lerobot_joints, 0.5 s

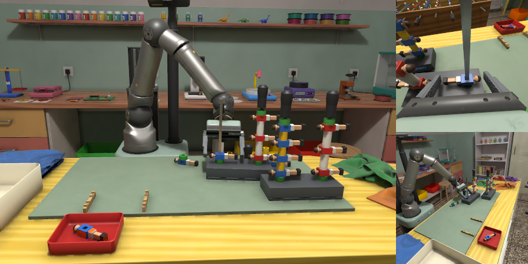R joints -28 22 29 120 -91 54 -52, 481 318 80, 81 -9 -57, -11 -99 0, 103. Torso joints 321. Base. Camera 1364 186 393, -96 6 -27, 6 100 1
{"j1.pos": -27.9, "j2.pos": 22.0, "j3.pos": 28.8, "j4.pos": 119.7, "j5.pos": -90.9, "j6.pos": 54.0, "j7.pos": -52.3, "grip.pos": 93, "t1.pos": 321.0, "forward.pos": 0.0, "left.pos": 0.0, "turn_left.pos": 0.0}

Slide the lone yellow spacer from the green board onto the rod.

{"j1.pos": -30.7, "j2.pos": 18.4, "j3.pos": 31.1, "j4.pos": 122.9, "j5.pos": -86.7, "j6.pos": 56.9, "j7.pos": -51.3, "grip.pos": 57, "t1.pos": 321.0, "forward.pos": 0.0, "left.pos": 0.1, "turn_left.pos": 0.0}
